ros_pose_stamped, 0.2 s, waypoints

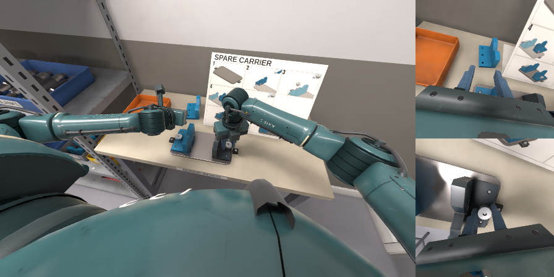R 461 53 38, -1 -1 -100, 54 -84 0, 28. L 500 267 116, 82 9 -56, 10 -99 -1, 43. Base. Head 18 51. Camera 103 23 517, 60 19 -78, 30 -95 0
right_pose: {position: {x: 0.4615, y: 0.0530, z: 0.0383}, orientation: {x: 0.960, y: 0.281, z: -0.004, w: 0.003}}
right_gripper: {position: 0.0283}
left_pose: {position: {x: 0.5004, y: 0.2674, z: 0.1159}, orientation: {x: -0.883, y: -0.043, z: -0.466, w: 0.028}}
left_gripper: {position: 0.0434}
base: {forward: 0.0000, left: 0.0000, turn_left: 0.000}
head: {pan: 0.307, tilt: 0.894}

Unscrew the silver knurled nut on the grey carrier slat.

right_pose: {position: {x: 0.4615, y: 0.0531, z: 0.0431}, orientation: {x: 0.872, y: 0.489, z: -0.003, w: 0.002}}
right_gripper: {position: 0.0000}
left_pose: {position: {x: 0.4998, y: 0.2673, z: 0.1164}, orientation: {x: -0.883, y: -0.043, z: -0.466, w: 0.028}}
base: {forward: -0.0002, left: -0.0001, turn_left: 0.000}
